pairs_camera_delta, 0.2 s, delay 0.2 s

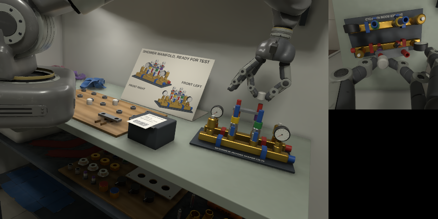R 326 -56 753, -20 95 26, -83 -30 48, 18, tips 0 -23 175, 30 95 176, 0 19 177, -30 100 175. Camera 330, 12 -95 -30

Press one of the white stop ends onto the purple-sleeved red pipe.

position x=+7 y=+9 z=+3 rotation rx=+0.0 ry=+0.2 rz=-0.6 grip=-14 thumb thumb_x=+0 thumb_y=+14 thumb_z=-5 index index_x=+0 index_y=+0 index_z=+0 middle middle_x=+0 middle_y=-22 middle_z=-9 ring ring_x=+0 ring_y=+0 ring_z=+0
